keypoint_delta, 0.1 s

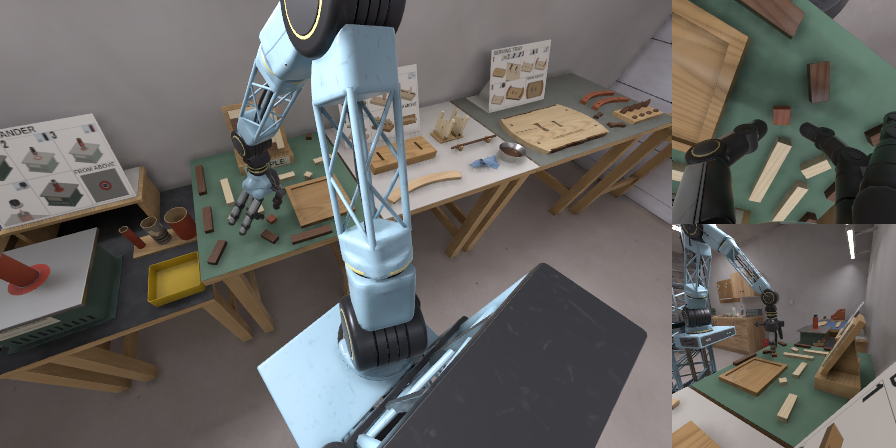R -242 686 596, -4 100 -4, -67 -6 -74, 43, tips 0 -35 175, 30 125 157, 0 32 178, -30 125 157. Base. Camera 748, 0 79 61, 100 0 0

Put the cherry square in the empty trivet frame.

R501525500496500497503501503t500500500i500500500m500500500r500500500 B500500500
